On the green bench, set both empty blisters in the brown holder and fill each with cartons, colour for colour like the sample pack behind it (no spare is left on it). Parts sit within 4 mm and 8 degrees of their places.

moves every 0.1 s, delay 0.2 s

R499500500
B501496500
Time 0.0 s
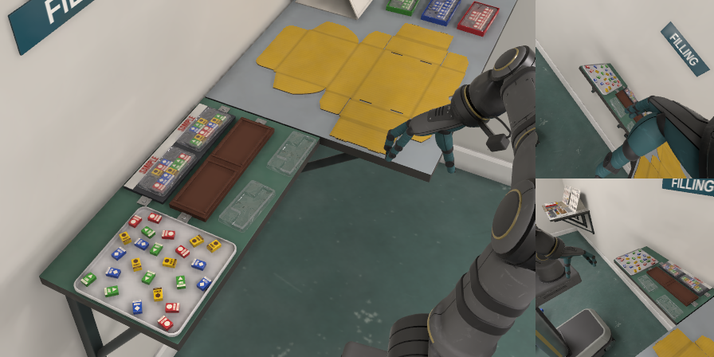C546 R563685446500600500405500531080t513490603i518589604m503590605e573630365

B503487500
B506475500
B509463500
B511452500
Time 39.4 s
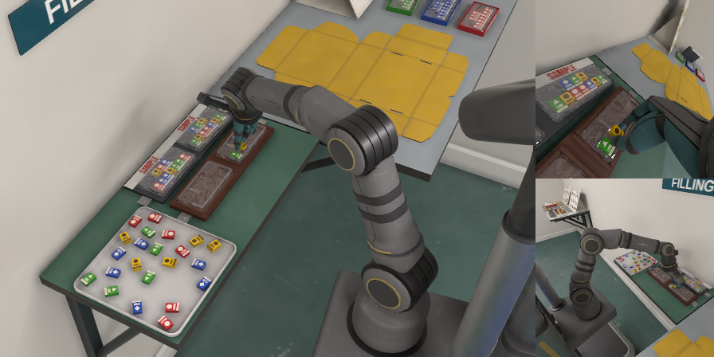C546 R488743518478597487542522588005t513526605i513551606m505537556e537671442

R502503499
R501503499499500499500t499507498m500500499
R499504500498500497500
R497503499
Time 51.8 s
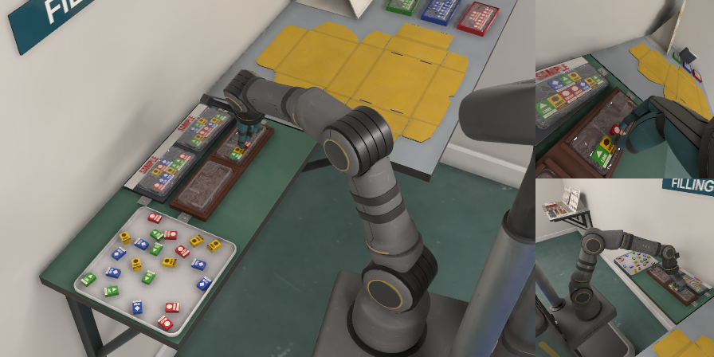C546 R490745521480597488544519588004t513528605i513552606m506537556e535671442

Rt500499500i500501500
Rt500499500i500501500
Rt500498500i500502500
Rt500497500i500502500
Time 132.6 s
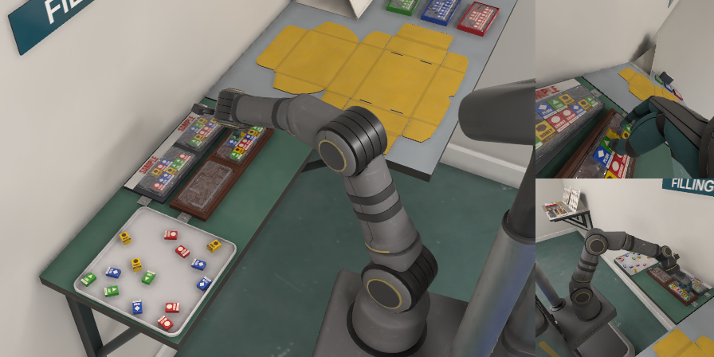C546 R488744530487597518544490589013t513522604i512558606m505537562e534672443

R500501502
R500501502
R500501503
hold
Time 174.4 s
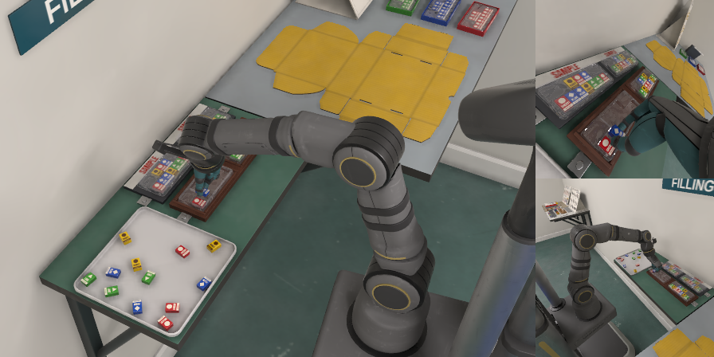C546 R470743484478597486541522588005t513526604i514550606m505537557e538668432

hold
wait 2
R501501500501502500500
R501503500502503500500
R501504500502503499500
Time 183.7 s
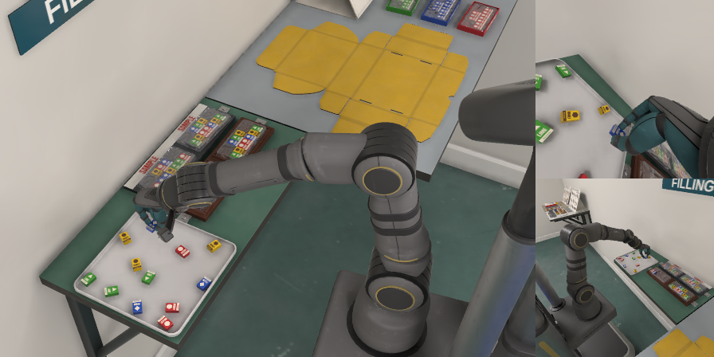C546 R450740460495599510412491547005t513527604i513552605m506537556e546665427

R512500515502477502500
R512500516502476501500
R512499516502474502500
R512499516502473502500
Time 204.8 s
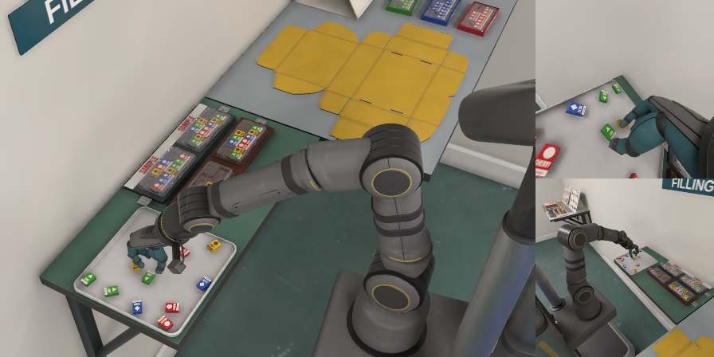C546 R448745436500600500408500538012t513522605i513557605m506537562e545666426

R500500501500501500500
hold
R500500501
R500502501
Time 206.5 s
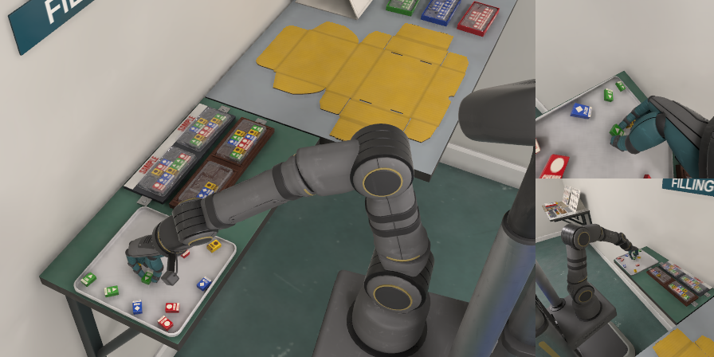C546 R448749435500600499409500541006t513527605i513553606m506537562e542666426

Rt500507498i501493498
Rt500508498i501492498
Rm500500497
hold
hold
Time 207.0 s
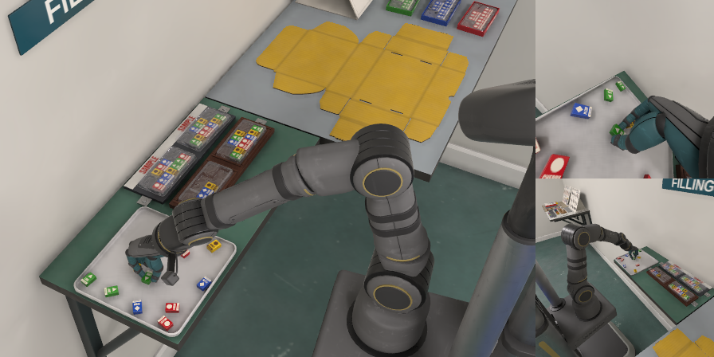C546 R448749435500600500409500541004t513528605i513552606m506537559e542666426

hold
hold
R500500501
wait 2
R500493501i501493498m500500499
R501487502
R503482507499505499500
R506482514498510499500
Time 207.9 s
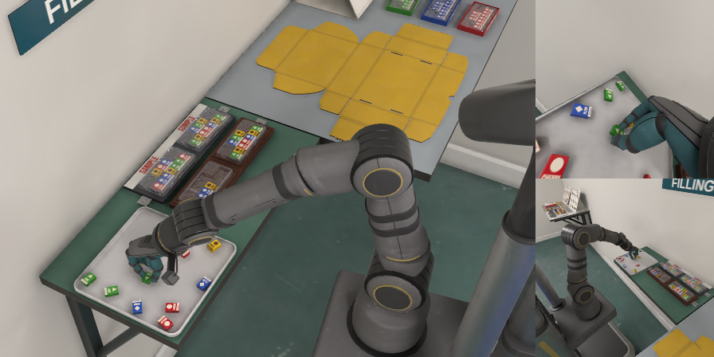C546 R448748436500600500409500541004t512528605i513552606m506537557e543666426

R511482526497519498500
R517484536496527498500
R522489546495535498500
R525495552494540498500
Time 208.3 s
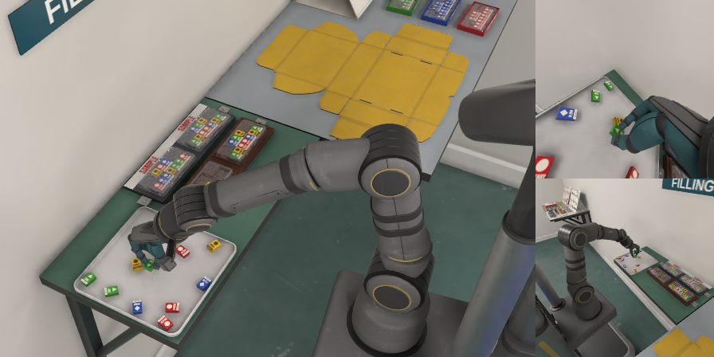C546 R450742441501600497416503554004t512528605i513552606m506537556e546665425

R527499556494542499500
R528500557493543499500
R528500557494543501500
R528500556494543502500
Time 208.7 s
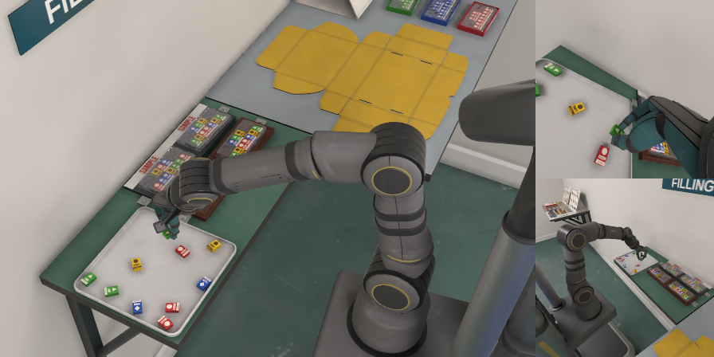C546 R459740459500599489450509586004t512528605i513552606m506537556e546665427

R528502556494543503500
R528503554494542503500
R526505550495539503500
R523506543497534503500
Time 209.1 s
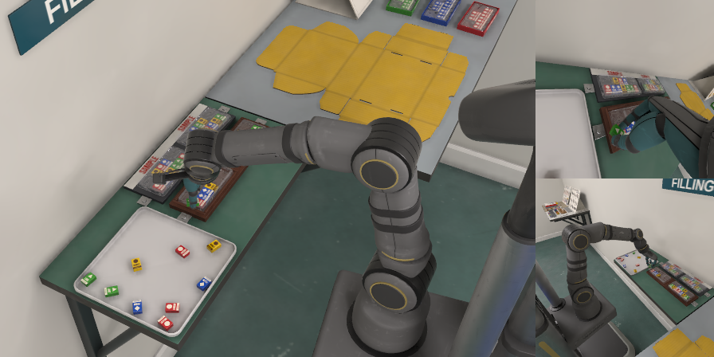C546 R468740479489598483500517599004t512528605i513552606m506537556e543666431

R517507533498526502500
R512506523499518502500
R506504512
R503501506500504501500
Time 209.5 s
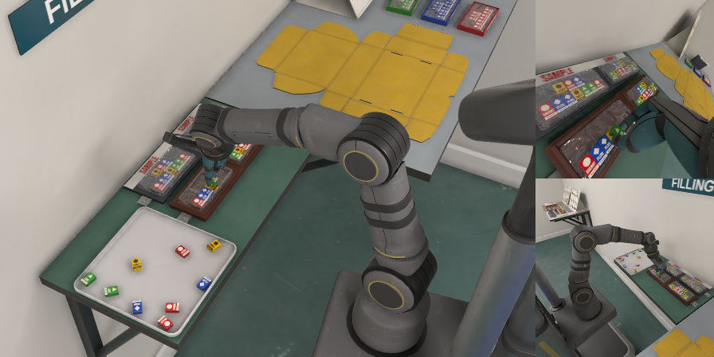C546 R475743493480597485537522590004t512528605i513552606m506537556e540668435

R500500502
hold
hold
hold
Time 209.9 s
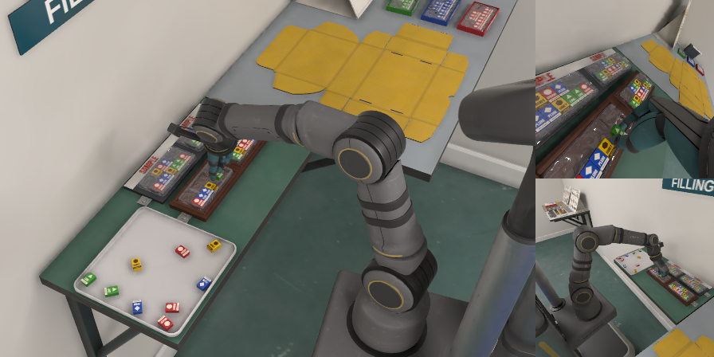C546 R476743496478596486542523588004t512528605i513552606m506537556e539668436

hold
R500500498501501500500
R500500497503502500500
R499501497
R499502499
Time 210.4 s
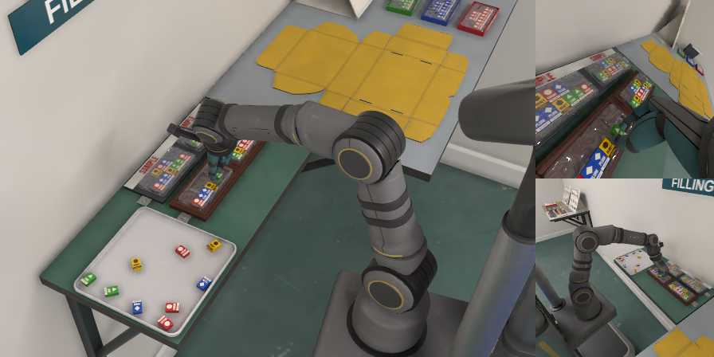C546 R476743495478597487543522588004t512528605i513552606m506537556e539668435

R500504500
R500504500
R501503500
R502502499
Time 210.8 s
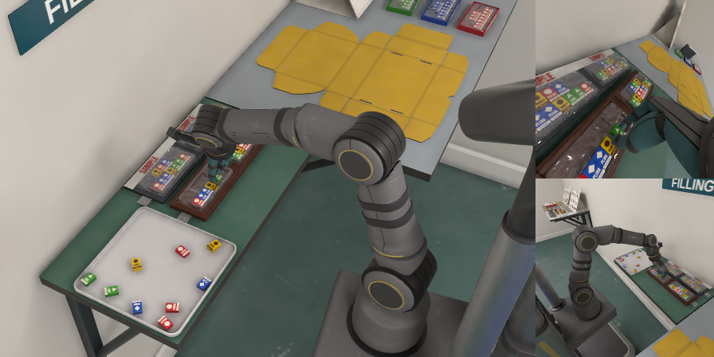C546 R476744495478597489543520588004t512528605i513552606m506537556e539668435

R501503499499500499500
R499503500498500497500
R498503499
R498502498t501506499i501495499
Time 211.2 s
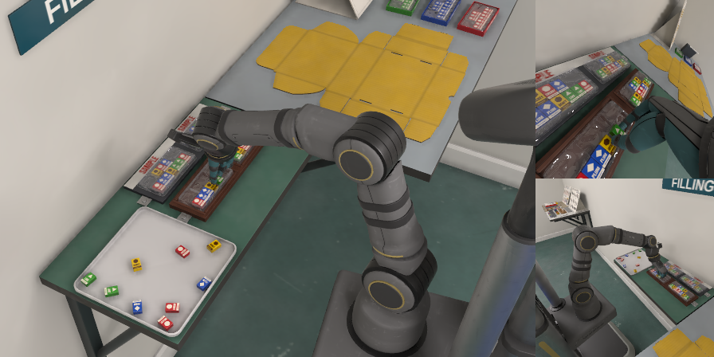C546 R476745495479597488544521588004t512528605i513552606m506537556e539668435

Rt500502500i500498500
R499500499t500499500i500501500
Rt500498500
Rt500497500i500501500
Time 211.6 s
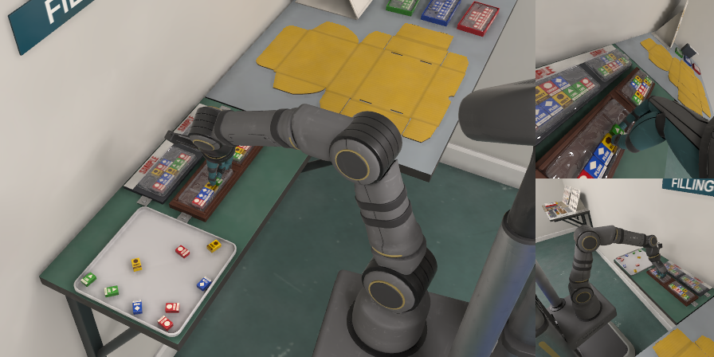C546 R476746494480597487544521587005t512527605i513553606m506537556e538669436

Rt500497500i500502500
Rt500494500i500505500m500500501
Rt500496499i500504499m500499503
Ri500502499
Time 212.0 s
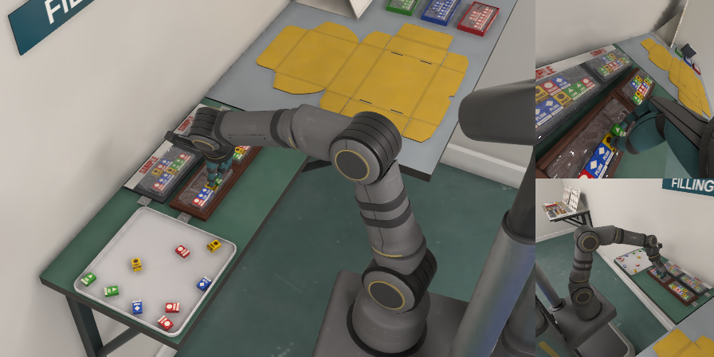C546 R476746494480597487544521587010t512523605i513556606m506537556e538669436

Rm500499503
Ri500499500m499501503
Rm499501503
Rm500500502
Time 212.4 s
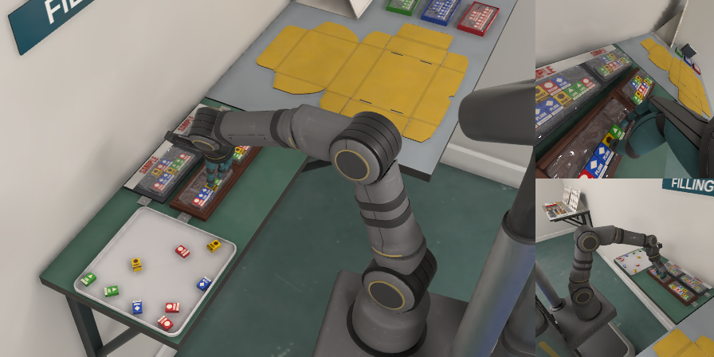C546 R476746494480597487544521587013t512521604i513558605m506536560e538669436

Rm500500501
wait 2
R500494501
R499488500
R495486494500498499500
R489489485501495499500
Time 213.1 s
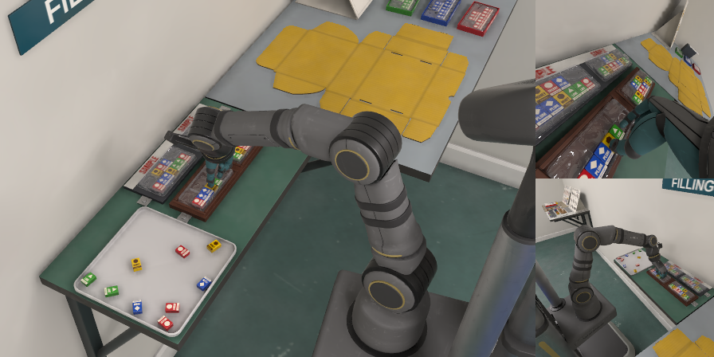C546 R476745494480597487544521587013t512521604i513557605m505536562e538668435

R481493473502491498500
R473495462502487497500
R465497451503484496500
R460498444504482495500
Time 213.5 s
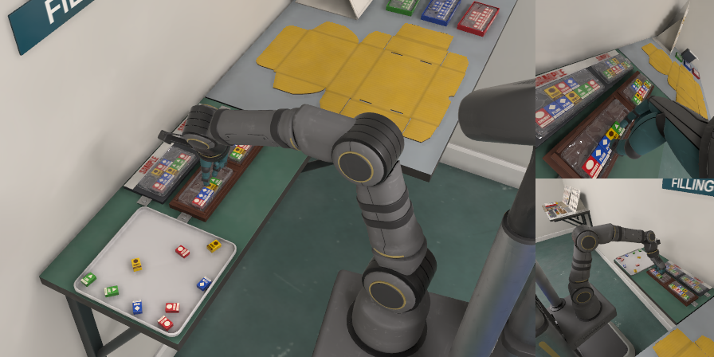C546 R472741488483598487538519591013t512521604i513557605m505536562e538668433

R458499440504481495500
R458500439504480495500
R458500439505480496500
R457500439505480497500
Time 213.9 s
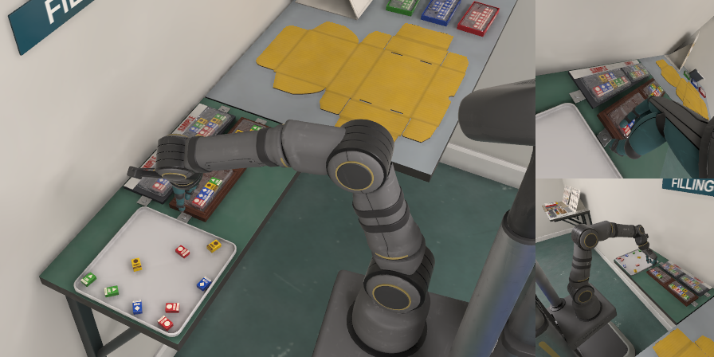C546 R458740468491599489518512598013t512521604i513557605m505536562e533670430

R457501439505480497500e474513492
R458503440505480497500
R463507445505482498500
R468511452504484499500
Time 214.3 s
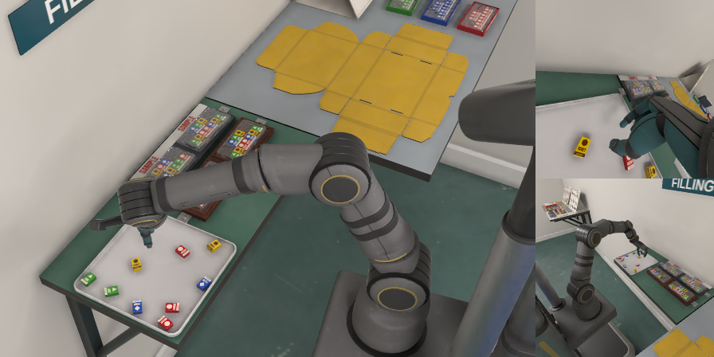C546 R444741446498600494494506600013t512521604i513557605m505536562e524674427

R476513464503488500500
R483512475502491500500
R490507486
hold
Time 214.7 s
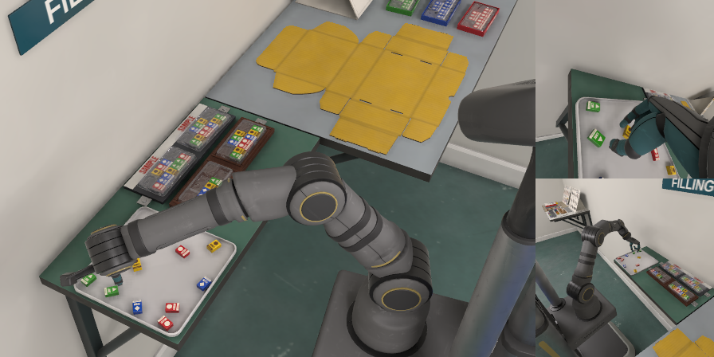C546 R434744430500600499476501597013t512521604i513557605m505536562e516679422

hold
hold
hold
hold
R500504502
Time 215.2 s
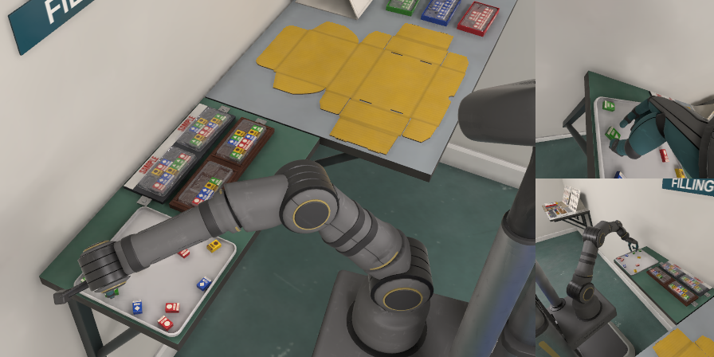C546 R432746427500600500473500596013t512521604i513557605m505536562e515680422

R500508503
R500510503
R500509502
hold
hold
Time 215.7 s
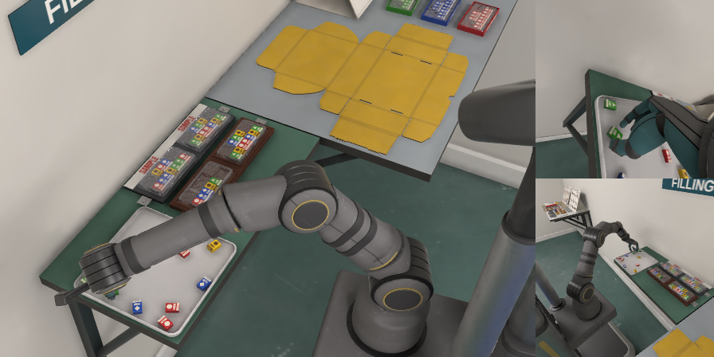C546 R432748428500600500473500596013t512521604i513557605m505536562e515681422

hold
Rt501502500i500498500
R500500501t501504500i500495500
hold
Rt500503500i500495500
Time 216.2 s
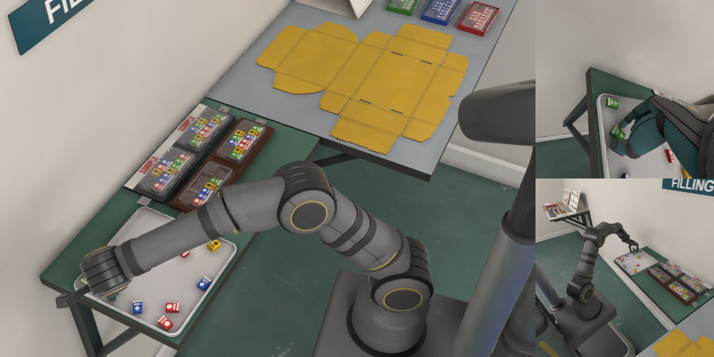C546 R432749428500600500473500596010t513523604i513555605m505536562e515681422

Rt500503500i501495500
Ri500496500
Rt500501500i500498499
Rt500504499i500494498m500500498
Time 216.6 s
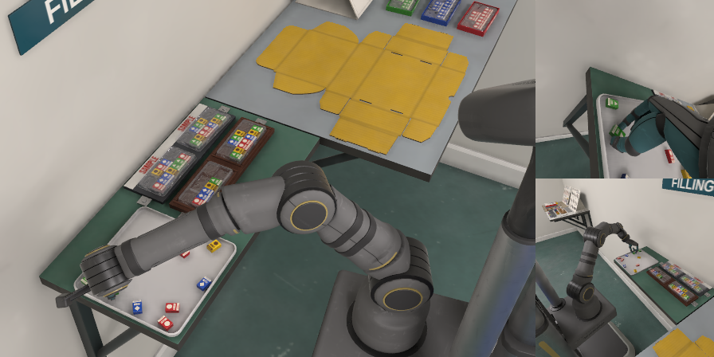C546 R432749428500600500473500596006t513525604i513551606m505536562e515681422

Ri501495498m500500497
Rt500506499i501494499
Rm500500497
hold
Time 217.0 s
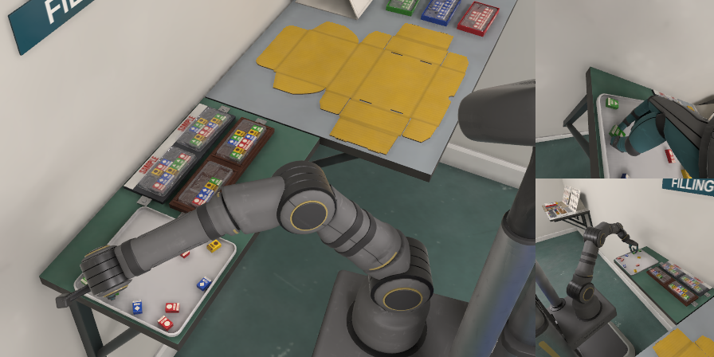C546 R432750428500600500473500596005t513525604i513550605m505537560e515681422

Rm500500497
hold
R501499501
R501493500
R501487501500499500500
R503483505501495500500
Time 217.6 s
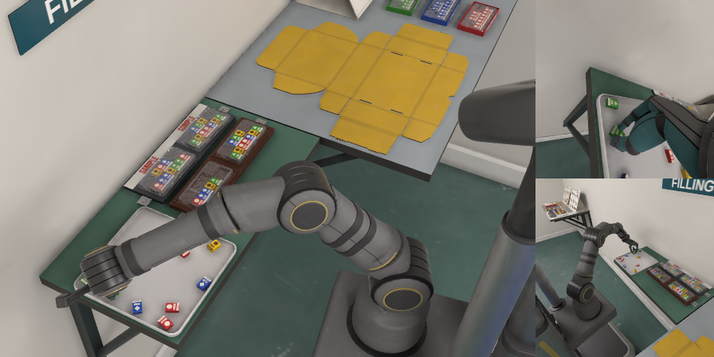C546 R432749428500600500473500596005t513525605i513550606m505537556e515681422

R507482511501490500500
R513482520502481500500
R519483528502473499500
R524488536503465499500
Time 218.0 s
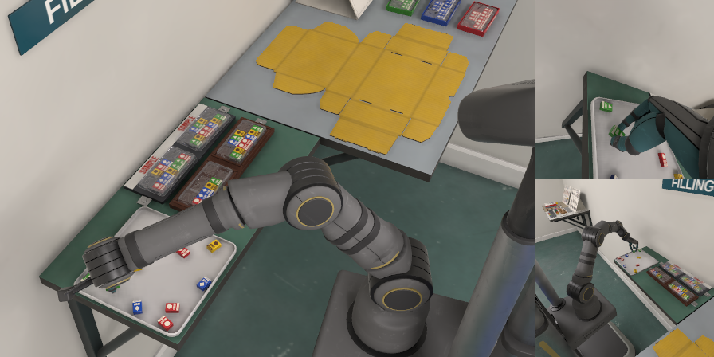C546 R433744430500600501466499594005t513526605i513550606m505537556e520676423

R527494540503461499500
R529498542503458500500
R530499542503458500500
R526499537503463501500
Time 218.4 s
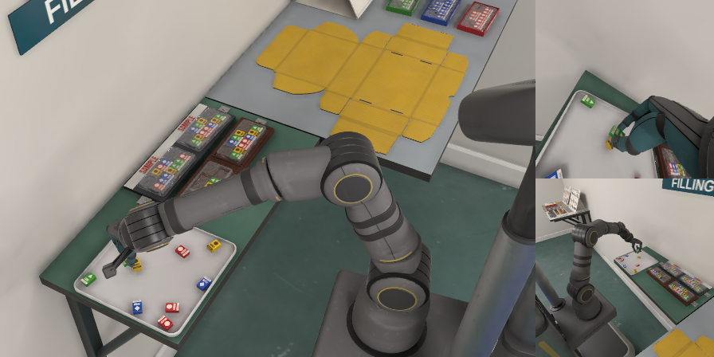C546 R441740443500600504430497572005t513526605i513550606m505537556e538668427

R521499532503468501500
R518499528503473501500
R517499528503474501500t502505498
R518500528502474502500
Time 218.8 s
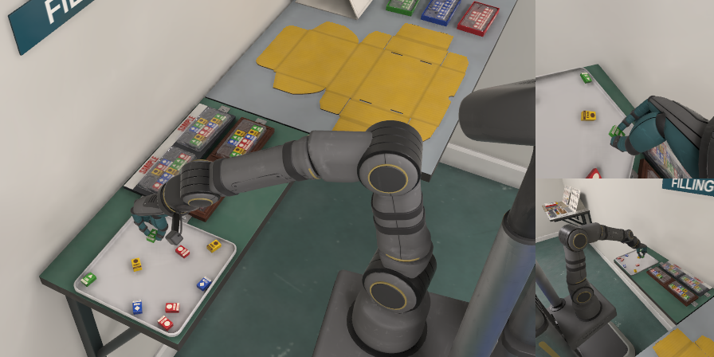C546 R450740455497600507406495535005t513526605i513550606m505537556e548665427

R517499528502473502500
R518499529501471502500
R521499534502465503500
R526499540502460504500
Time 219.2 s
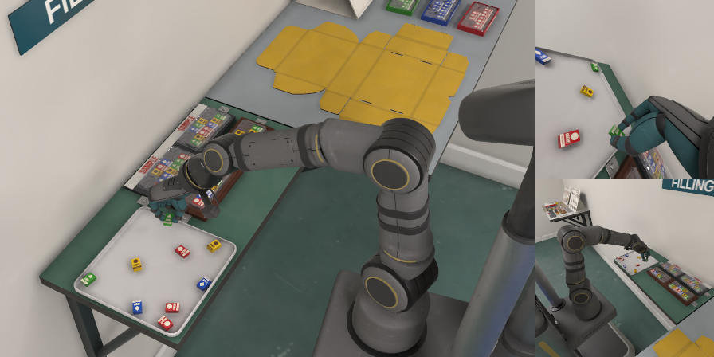C546 R456740465493599508400493505005t514526604i513550606m505537556e549665429

R528499543502457505500
R529500544501456504500
R529502544500456503500
R529505544500458503500
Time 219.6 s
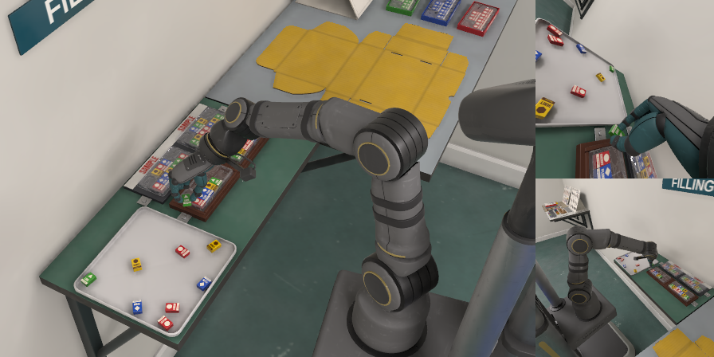C546 R465740479485599505410489459005t514526604i513550606m505537556e545668441

R527507540500462503500t499505499e489531552
R523507533500468503500
R516506524499476502500
R510505516499485501500
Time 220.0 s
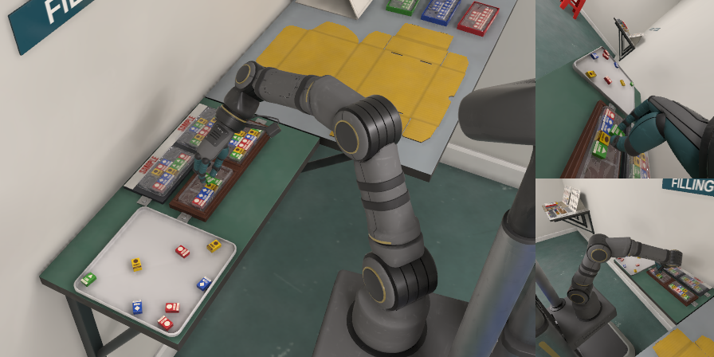C546 R474741493481598497441486421005t514525604i513550606m505537556e540678459

R505503508500492500500
hold
hold
hold
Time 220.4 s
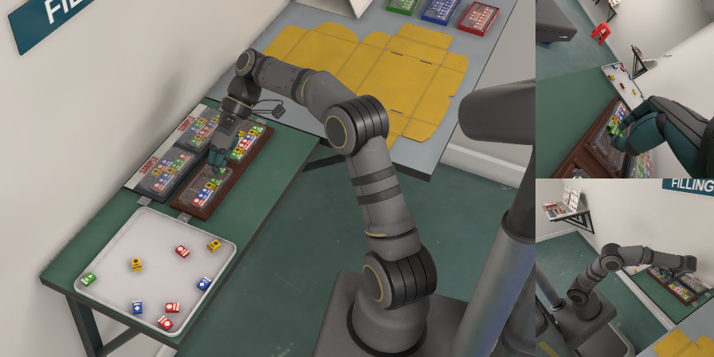C546 R478743499480598492457484411005t513525604i513550606m505537556e538683464

hold
hold
R499500499
hold
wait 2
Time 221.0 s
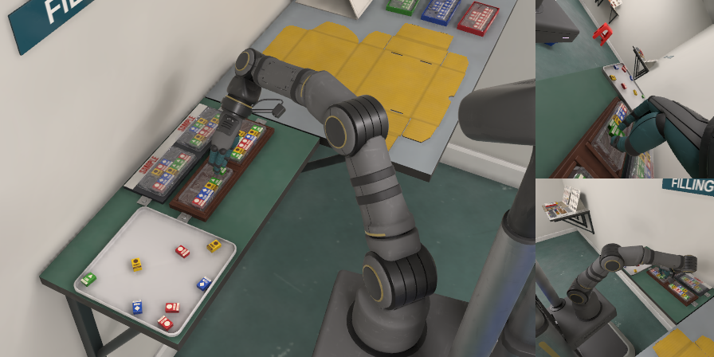C546 R477743498481598493457485411005t513525604i513550606m505537556e538683464

R500502499498500501500
R500504499496500503500
R500505499
R500505500
R501503499499500500500
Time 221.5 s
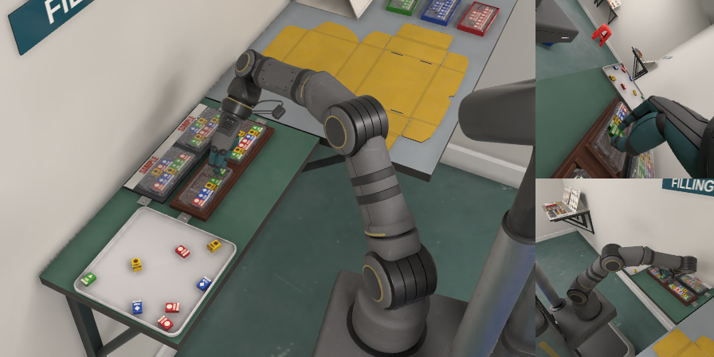C546 R477744498479597490457481412005t513525604i513550606m505537556e539684465

R502502499
R501502499499500498500
R500502500498500497500
R498502499
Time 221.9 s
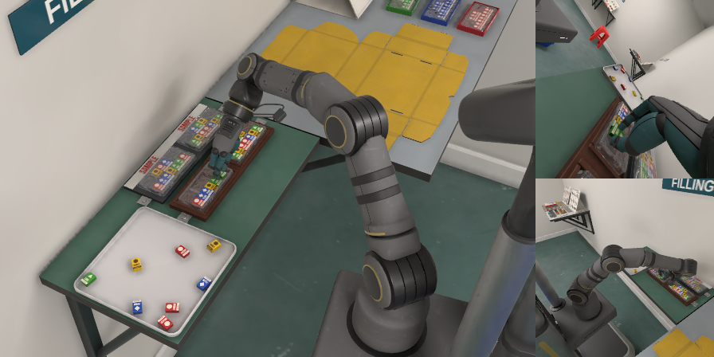C546 R478745498478597489457480412005t513525604i513550606m505537556e539684465

R498501498t501504499i501496498
R498500498t500501500i500499500
Rt500499500i500501500
Rt500499500i500501500
